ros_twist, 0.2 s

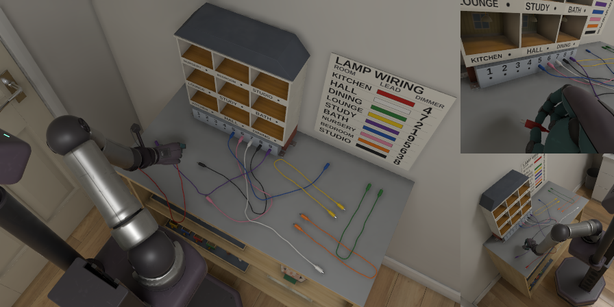R 467 277 54, 44 25 -86, 63 -77 9, 0, tips 19 35 106, 19 56 108, 7 45 63, -10 43 56, -22 42 51. Base. Camera -88 -370 1327, 43 30 -85, 51 -86 -5

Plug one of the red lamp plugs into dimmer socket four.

twist: {linear: {x: 0.174, y: -0.174, z: -0.004}, angular: {x: -0.18, y: -0.07, z: -0.95}}
gripper: {position: 0.000}
thumb: {thumb_x: -0.007, thumb_y: -0.029, thumb_z: 0.023}
index: {index_x: -0.005, index_y: 0.025, index_z: 0.020}
middle: {middle_x: 0.000, middle_y: 0.006, middle_z: -0.006}
ring: {ring_x: 0.000, ring_y: 0.000, ring_z: 0.000}
little: {little_x: 0.000, little_y: 0.000, little_z: 0.000}
cmd_vel: {linear: {x: 0.000, y: 0.000}, angular: {z: 0.00}}
